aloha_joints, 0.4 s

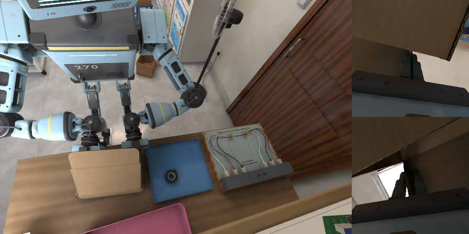R joints 82 22 -86 110 -15 -102 103, 564 -95 122, 92 -25 -30, 31 93 18, 18. L joints 83 34 -90 115 -16 -81 95, 572 111 113, 96 -1 -28, 0 100 -4, 2. Torso joints 414. Base. Camera 750 85 860, -45 29 -84, 25 95 19
[1.455, 0.592, -1.565, 2.015, -0.285, -1.419, 1.651, 0.02, 1.434, 0.386, -1.505, 1.924, -0.257, -1.773, 1.790, 0.17, 0.414, 0.000, 0.000, 0.000]

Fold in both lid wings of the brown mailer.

[1.461, 0.582, -1.571, 2.005, -0.274, -1.429, 1.628, 0.00, 1.440, 0.371, -1.527, 2.127, -0.241, -1.956, 1.708, 0.16, 0.414, 0.000, 0.000, 0.000]
